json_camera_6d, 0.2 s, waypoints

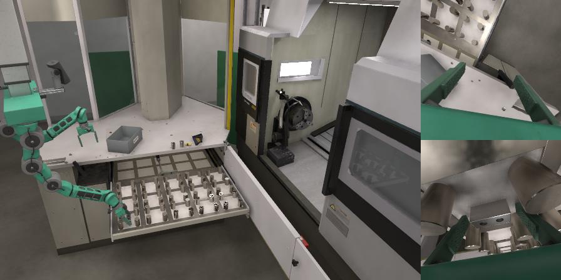R -583 569 2194, 44 74 51, -28 -42 86, 100. L -922 22 2324, 12 91 40, -87 29 -39, 104. Base. Camera 1497, 0 -90 -44
{"right": {"position": [-0.583, 0.569, 2.194], "rotation": [-0.854, 0.520, -0.024, -0.282, -0.424, 0.861], "gripper": 0.100}, "left": {"position": [-0.922, 0.022, 2.324], "rotation": [0.475, 0.305, -0.826, -0.872, 0.288, -0.395], "gripper": 0.104}, "base": [0.000, 0.000, 0.000]}

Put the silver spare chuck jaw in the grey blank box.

{"right": {"position": [-0.583, 0.569, 2.194], "rotation": [-0.854, 0.520, -0.023, -0.282, -0.424, 0.861], "gripper": 0.060}, "left": {"position": [-0.922, 0.022, 2.324], "rotation": [0.474, 0.305, -0.826, -0.872, 0.288, -0.395], "gripper": 0.104}, "base": [0.000, 0.000, 0.000]}
